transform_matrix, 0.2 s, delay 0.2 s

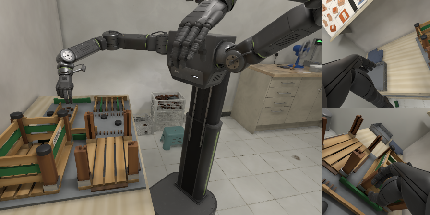R 555 -325 206, -1 1 -100, 49 87 1, 16, tips 13 26 103, 19 55 105, 5 55 105, -8 34 54, -18 33 49. L 491 287 499, 0 0 -100, -100 0 0, 81, tips 13 10 103, 18 -89 104, 3 -90 105, -11 -90 102, -24 -88 86. Base. Camera 813 531 570, -64 -64 -42, -72 69 7
right matrix: -0.874 0.487 -0.007 0.555 0.486 0.874 0.010 -0.325 0.010 0.005 -1.000 0.206; gripper: 0.016; thumb: 0.013 0.026 0.103; index: 0.019 0.055 0.105; middle: 0.005 0.055 0.105; ring: -0.008 0.034 0.054; little: -0.018 0.033 0.049
left matrix: 0.001 -1.000 -0.002 0.491 -1.000 -0.001 0.000 0.287 0.000 0.002 -1.000 0.499; gripper: 0.081; thumb: 0.013 0.010 0.103; index: 0.018 -0.089 0.104; middle: 0.003 -0.090 0.105; ring: -0.011 -0.090 0.102; little: -0.024 -0.088 0.086
base: 0.000 0.000 0.000

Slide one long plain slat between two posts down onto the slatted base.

right matrix: -0.873 0.487 -0.004 0.557 0.487 0.873 0.002 -0.335 0.005 0.000 -1.000 0.100; gripper: 0.021; thumb: 0.012 0.022 0.104; index: 0.020 0.057 0.105; middle: 0.005 0.056 0.105; ring: -0.008 0.034 0.055; little: -0.018 0.033 0.050
left matrix: 0.000 -1.000 -0.002 0.491 -1.000 0.000 0.000 0.287 0.000 0.002 -1.000 0.499
